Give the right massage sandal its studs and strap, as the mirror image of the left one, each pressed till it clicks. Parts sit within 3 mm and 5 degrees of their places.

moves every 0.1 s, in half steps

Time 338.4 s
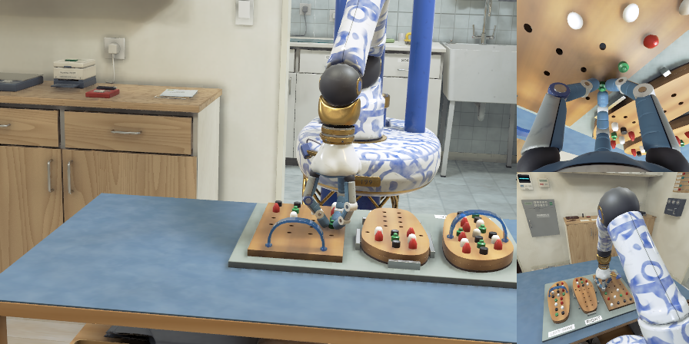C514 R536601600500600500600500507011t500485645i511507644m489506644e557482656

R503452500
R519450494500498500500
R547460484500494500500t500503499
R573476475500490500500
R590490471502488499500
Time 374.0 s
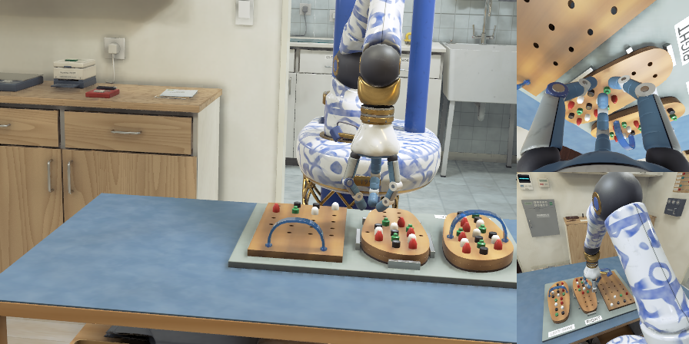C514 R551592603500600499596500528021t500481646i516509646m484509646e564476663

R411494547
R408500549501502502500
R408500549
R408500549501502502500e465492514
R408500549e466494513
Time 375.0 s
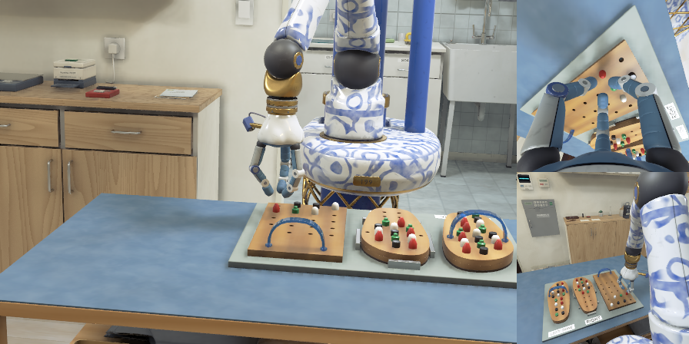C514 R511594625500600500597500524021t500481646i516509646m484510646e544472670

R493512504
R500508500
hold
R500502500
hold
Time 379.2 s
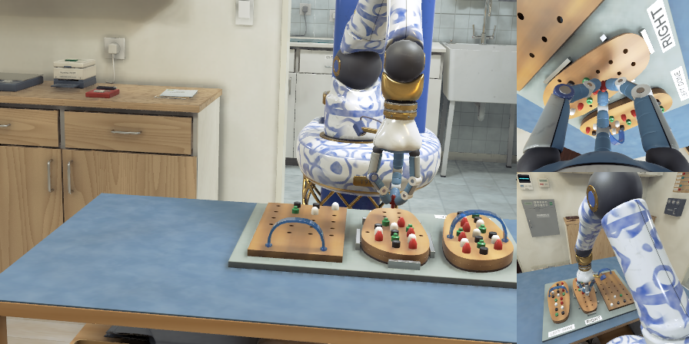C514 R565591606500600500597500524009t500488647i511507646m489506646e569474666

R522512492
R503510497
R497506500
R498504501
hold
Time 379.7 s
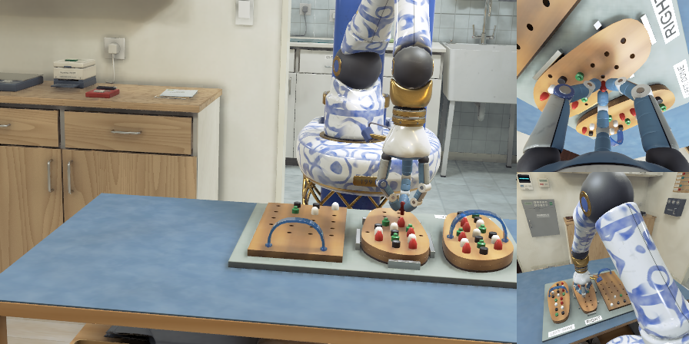C514 R568593605500600500597500524009t500488647i511507646m489506646e571476665

R500500500
hold
Ri492494496m507497497
hold
hold
R498508501
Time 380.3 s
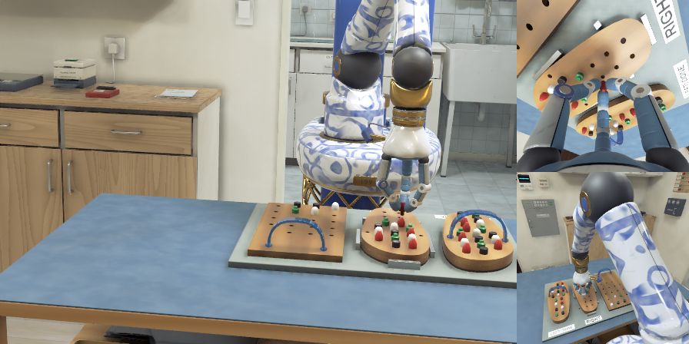C514 R568593605500600500597500524009t500488647i511507647m489507646e571476665

R497516503
R497518503
R497514500
R498514501
R500512500
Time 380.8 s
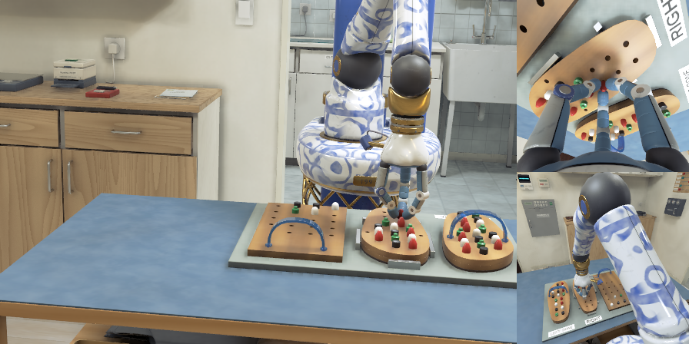C514 R567597605500600500597500524009t500488647i511507647m489507646e571477663

R500508500
hold
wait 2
Rt500503498i496497497m504498498
Rt500499500i499500500m501500500
Ri501500500m499501500
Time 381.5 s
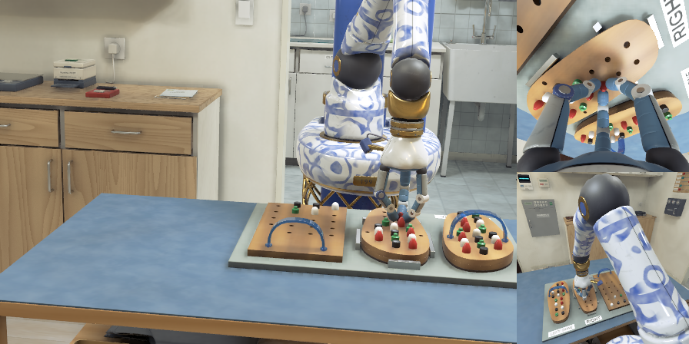C514 R567598605500600500597500524010t500487647i512507647m489507646e571478662

Rt500499500i501501500m498501500
Rt500498500i502501500m498501500
Rt500497500i502501500m497501500
Rt500496500i503502500m497502500
hold
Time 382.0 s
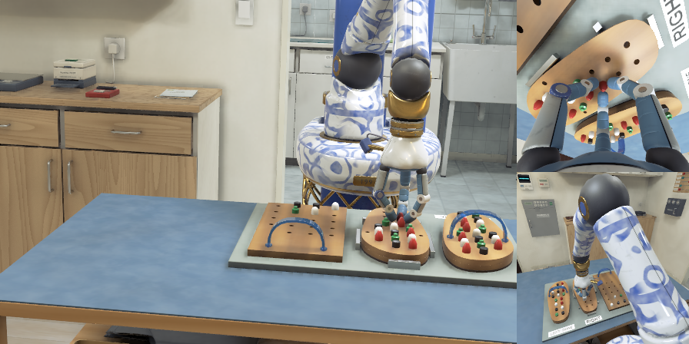C514 R567598605500600500597500524017t500484647i515509647m486508647e571478662

Rt500498500i502501500m498501500
hold
R500490500
R498476501
R484468509
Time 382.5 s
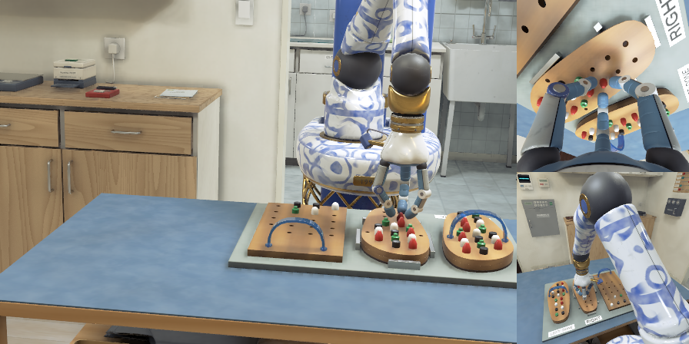C514 R567595605500600500597500524021t500482647i516510647m484509647e570477663

R457470521
R431480530500502500500
R418490536
R412496538500504500500
R409500541500506500500
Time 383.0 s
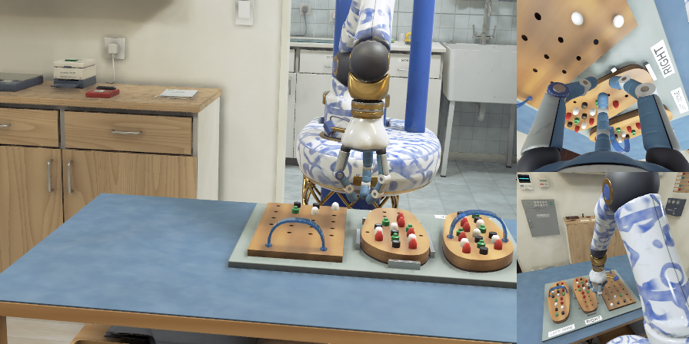C514 R548592614501600499598499522021t500482647i516510647m484509647e562471669

R412500538501506502500
R419500537501504502500e475494511
R432504531501504502500
R450508521500504500500
R469512513500504500500
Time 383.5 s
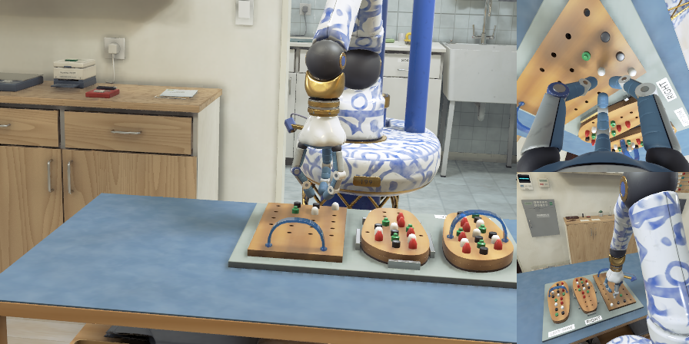C514 R530593622501600500598499518021t500482647i516510647m484509647e554470671

R487514506
R498512501
hold
R500502500
hold
hold
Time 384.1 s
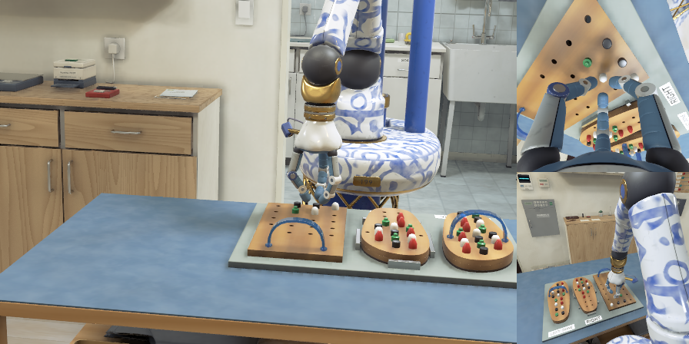C514 R529595622501600500598499517021t500482647i516510647m484509647e553471670

hold
R500512500
R498524501
R498530501
R500526503
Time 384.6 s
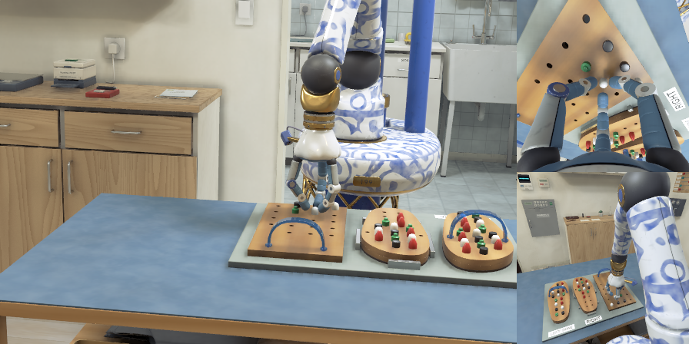C514 R529600622501600500598500517021t500482647i516510647m484509647e552473667

R501518502
R500510500
hold
hold
Rt500505500i496497500m504497500
hold
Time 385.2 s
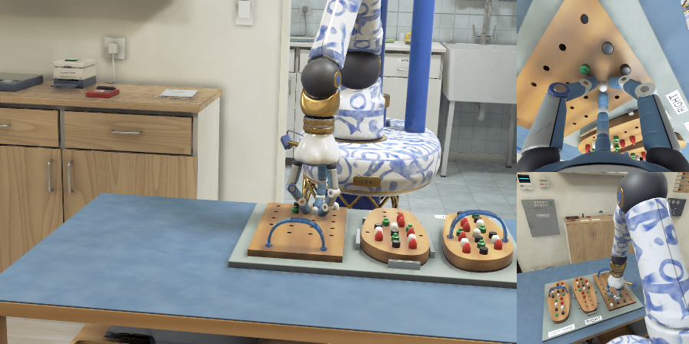C514 R529601623500600500598500517017t500484647i515509647m485508647e551474666

Rt500505500i496497500m504497500
Rt500505500i496497500m505497500
Rt500505500i496498500
Rt500502499i497499499m503499499
Rt500505497i493496496m507496496
Rt500506496i491495494m509495494
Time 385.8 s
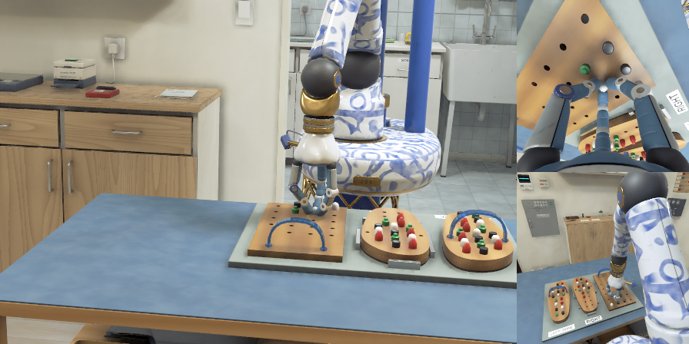C514 R529601622500600500598500517010t500488647i512507647m489506647e551474666

R500498500i492495495
R500488500m507496496
R502470499
R503452500
R518450493501498502500
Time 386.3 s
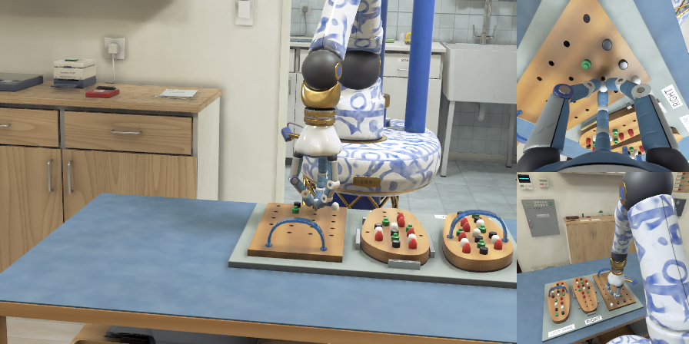C514 R529596622500600500598500517009t500488646i512507646m489506646e552471670

R544460478501492502500
R570474462500488500500
R583488456500488500500
R587498455500490500500e540512482
R589502453500488500500e542516478
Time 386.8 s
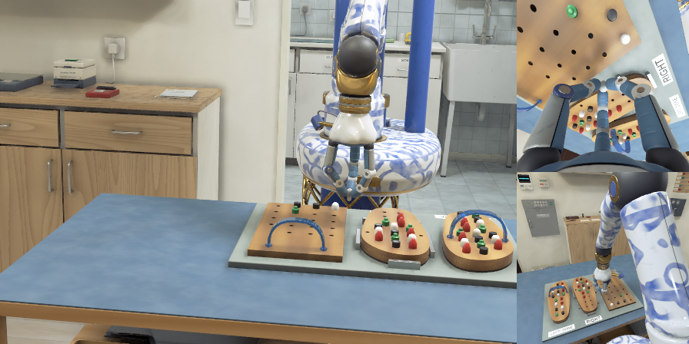C514 R546590613499600500597501526009t500488646i512507646m489506646e561471670

R579504460499488498500e533516480
R562506468499488498500
R541510481500490497500
R518514490
R503512497
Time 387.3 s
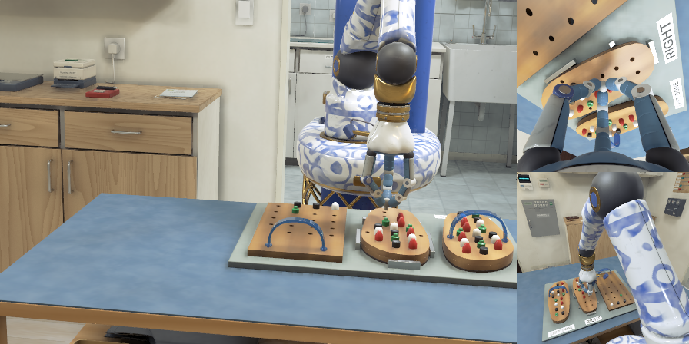C514 R561592606500600500594500534009t500488646i512507646m489506646e566474666

R500508500
hold
hold
hold
hold
R497510500
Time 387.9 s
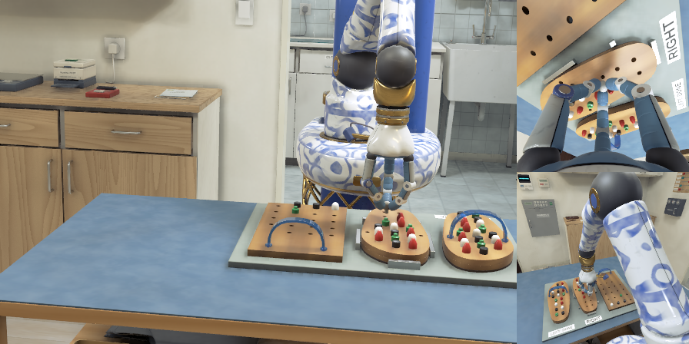C514 R561593606501600500594499534009t500488646i512507646m489506646e566475665

R497518500
R497518500
R498514501
R500512500
R500512500
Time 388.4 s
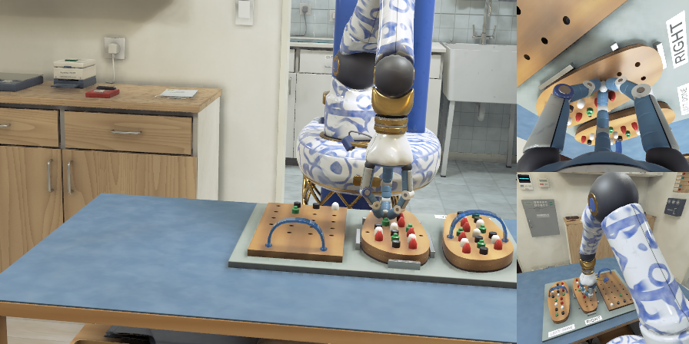C514 R560598606501600500594499534009t500488646i512507646m489506646e566477663

R500508500
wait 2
Rt500504498i494497497m506497497
Rt500501499i498499499m502499499
Rt500499500i501500500m499500500
Rt500499500i501501500m499501500
Rt500498500i502501500m498501500
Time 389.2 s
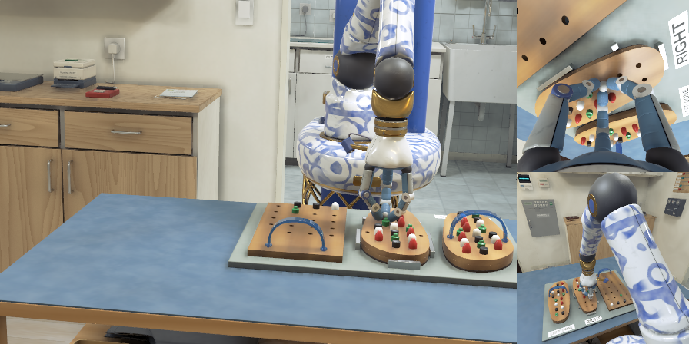C514 R560598606501600500594499534013t500486646i513508646m487507647e566477662

Rt500498500i502501500m498501500
Rt500497500i503502500m497502500
Rt500497500i502501500
Rt500497500
Rm499501500
R500498500
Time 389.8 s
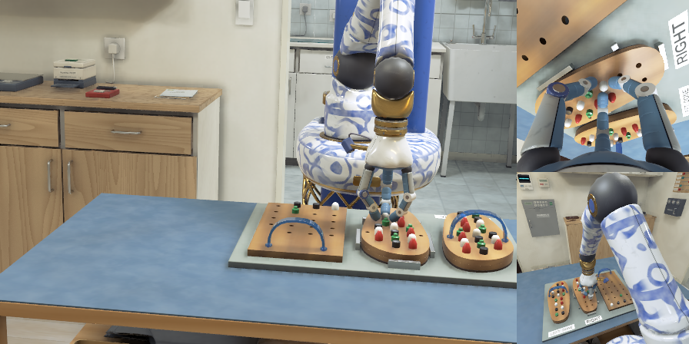C514 R560598606501600500594499534020t500482646i516509646m484509647e566477662

R500484500
R495470504
R478468527
R459474553
R446484569500502500500
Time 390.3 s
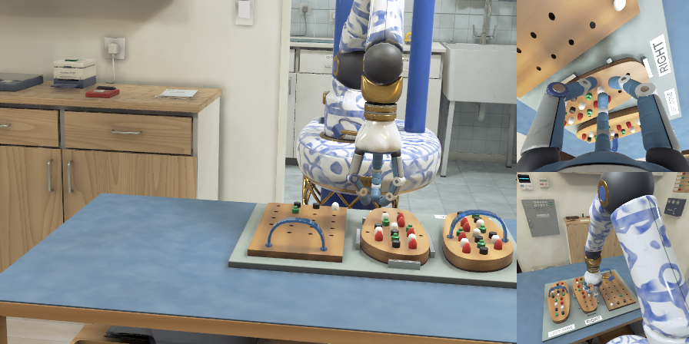C514 R554592613501600500594500534021t500481646i516509646m484509647e563472668

R440494574
R440500574501504502500
R446500569
R459506553501502502500
R470512536501502502500
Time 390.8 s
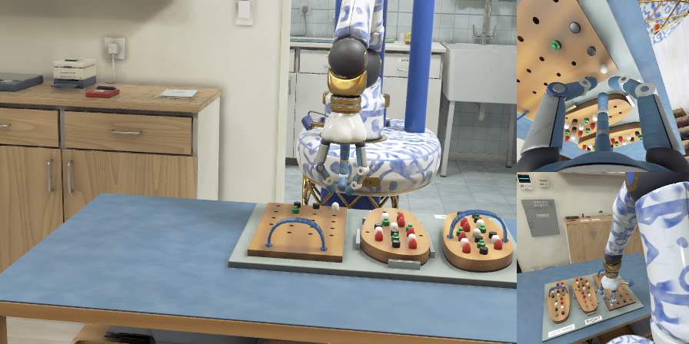C514 R541593630500600499595500532021t500481646i516509646m484509647e557466678

R484516519
R495512507
R500508500
R502506499
Re506502495
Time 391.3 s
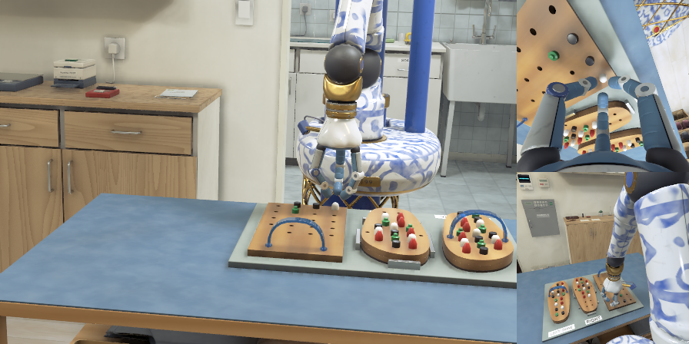C514 R540595632500600500595500531021t500481646i516509646m484509647e556467677

hold
hold
hold
R500512500
R500524500
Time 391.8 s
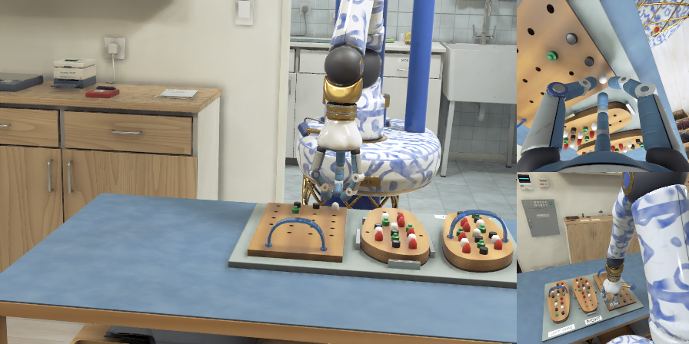C514 R540597632500600500595500531021t500481646i516509646m484509647e556467676

R500528500
R498526501
R498518501
R500510500
hold
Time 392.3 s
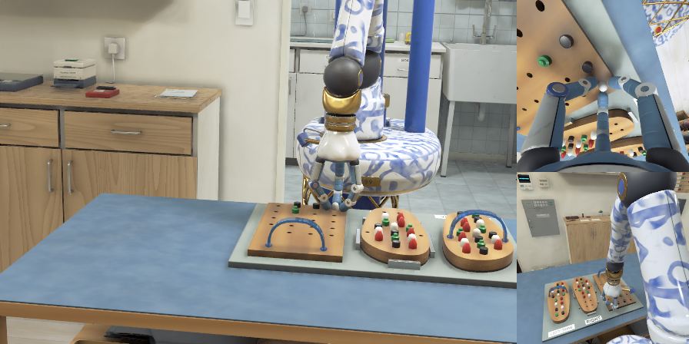C514 R540601632500600500595500531020t500481646i516509646m484509646e555470672

hold
Rt500505500i496498500m504498500
hold
hold
Rt500505500i496498500m504498500
Ri499499500m504498500
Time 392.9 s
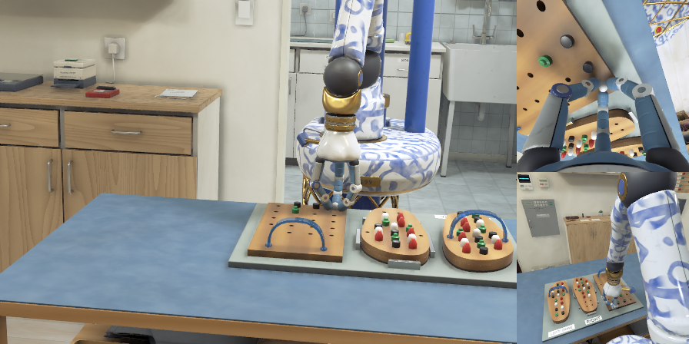C514 R540601632499600500595501531012t500486647i512507646m488507646e555470672

Rt500505500i501500500m499500500
Rt500503498i496498498m503498498
Rt500506496i491495495m507495495
R503498500i490494495m509495495
R501488502i492495496
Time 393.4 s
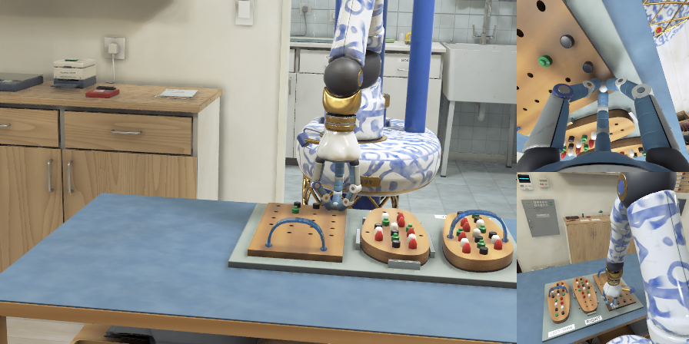C514 R540601632499600500595501531010t500488646i511507646m489506646e556470672

R500470500t500504498i493496497m506497497
R503454500i495497498m505498498
R516450491500502500500
R539460475500504500500i494497497
R562474458502504499500
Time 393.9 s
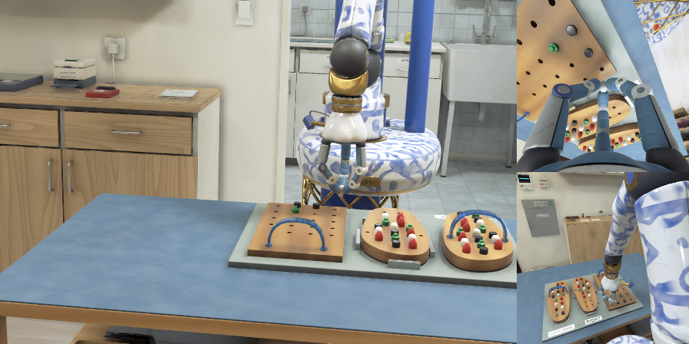C514 R544591629500600500595501530010t500487646i512507646m489507646e558466679

R577488448502504499500
R580498446500506500500e541516474
R580500446499506498500e542520472
R572502452499504498500
R557508462499504498500
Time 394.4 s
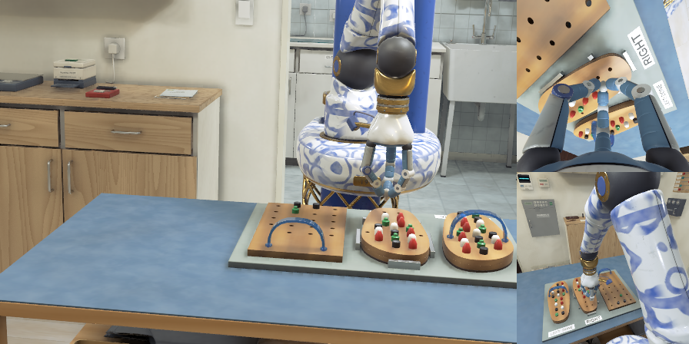C514 R564590616500600500597500526010t500487646i512507646m489507646e568470673

R537512476t500503499
R517514489
R503510497
R500508500
hold
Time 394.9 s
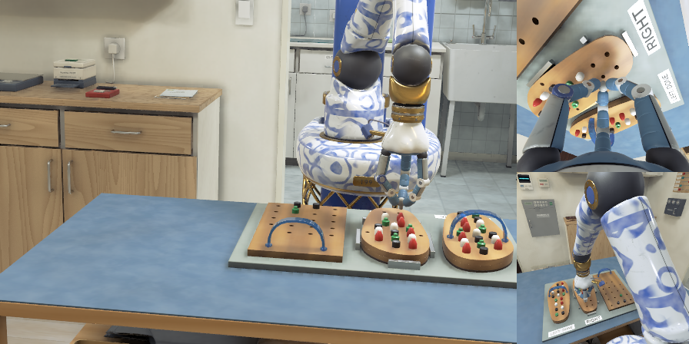C514 R569593613500600500597500525010t500487646i512507646m489507646e570472670

hold
hold
hold
R497510500
R496518501
R497518503
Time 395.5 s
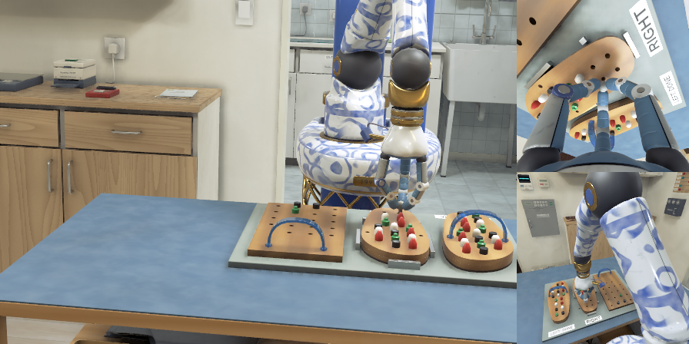C514 R568595613500600500597500525010t500487646i512507646m489507646e570473668

R498514501
R500514500
R500512500
R500508500
hold
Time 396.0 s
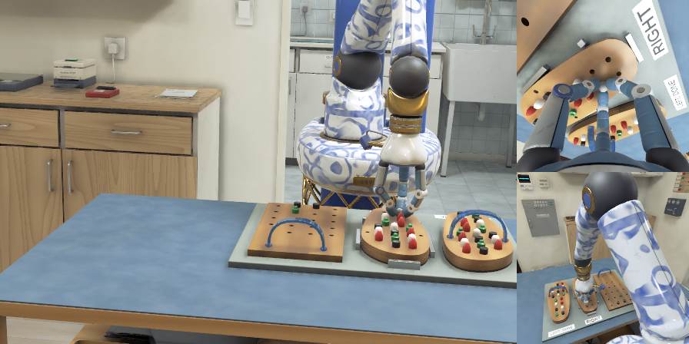C514 R568598613500600500597500525010t500487646i512507646m489507646e570474666

R500500500
hold
Rt500503499i496497498m504499499
Rt500501499i498499499m501500499
Rt500499500i501500500m499500500
Rt500498500i501501500m499500500
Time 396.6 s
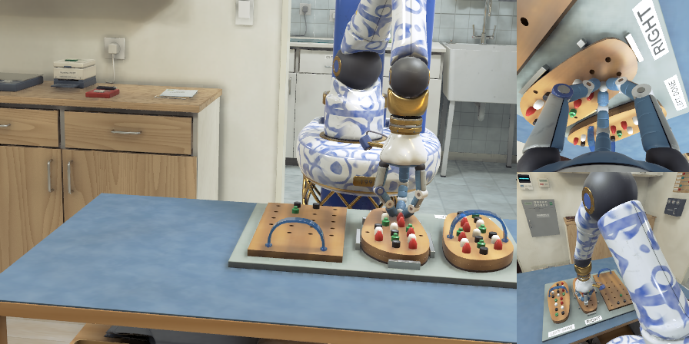C514 R568598613500600500597500525012t500486646i512507646m488507646e570474666

Rt500498500i502501500m498501500
Rt500497500i502501500
Rt500497500i503502500m497502500
Rt500497500i502501500
Rm498501500
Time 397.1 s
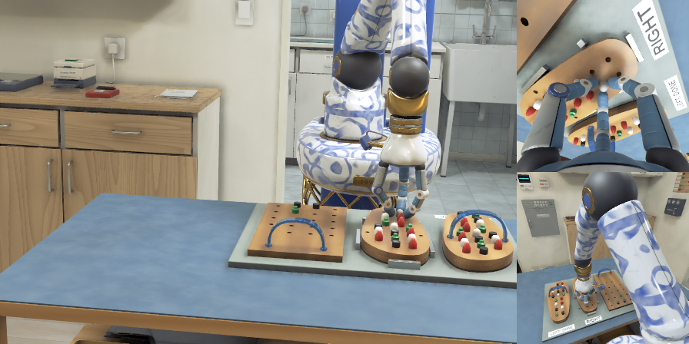C514 R568598613500600500597500525020t500482647i516509647m485509646e570474666

hold
R500496500
R500484500m499500500
R494472502
R472468513
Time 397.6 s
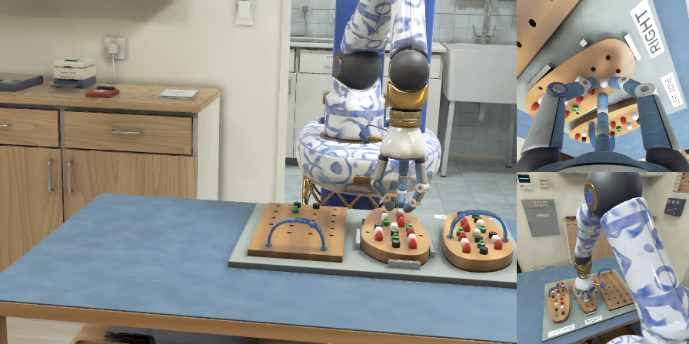C514 R567595613500600499597500525021t500482646i516509647m484509646e570473668

R445472525
R425482535
R413494540
R409500541
R410500542e469490513
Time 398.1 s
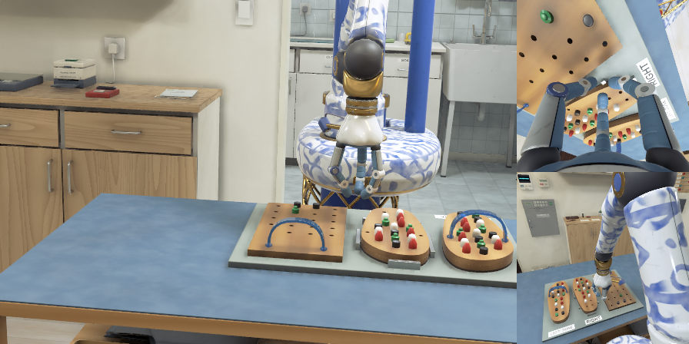C514 R546592623501600499597499525021t500482646i516509647m484509646e560468675

R411500541
R411500541
R415500538501502502500
R425500535
R442506528
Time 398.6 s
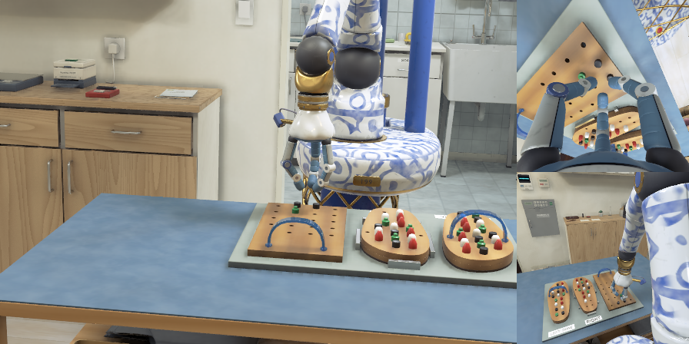C514 R525592633501600499597499524021t500482646i516509647m484509646e551466678

R459512519
R479514510
R494514502
R500510500
hold
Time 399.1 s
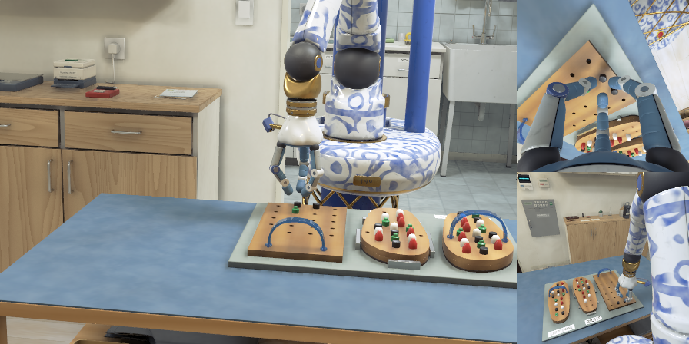C514 R521595634500600500597500524021t500481646i516509647m484509646e548468676

hold
R500500500
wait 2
R500512500
R502524499
R502530499
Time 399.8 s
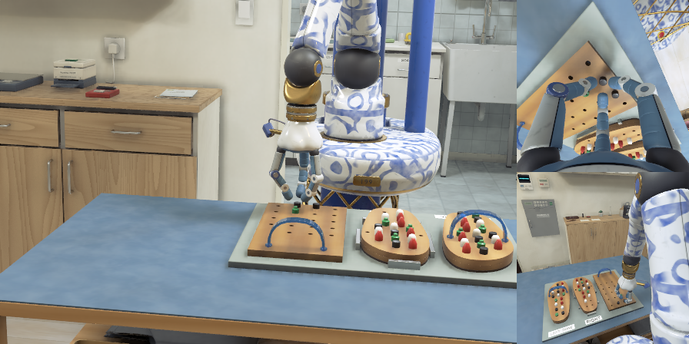C514 R521598634500600500597500524021t500481646i516509647m484509646e547469674

R500526500
R500516500
R500510500
hold
Ri501500500
hold
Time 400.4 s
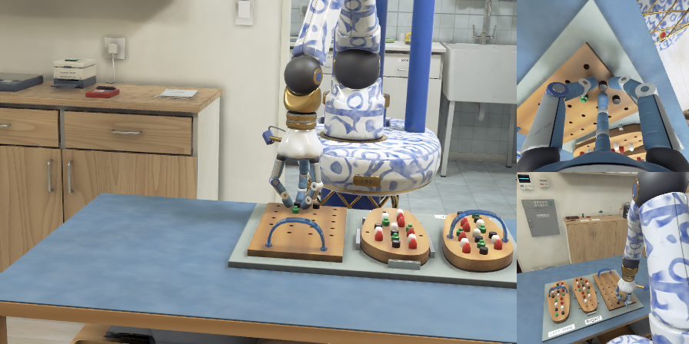C514 R521601634500600500597500524021t500482646i516509646m484509646e546471671

Ri501500501
Rt500502501i499499501m502499501
Rt500504500i497498500m504498500
Rt500505500i496498500
Rt500505500i496497500m505497500
Rt500505500i496498500m504498500
Rt500501500i501500500m504498500
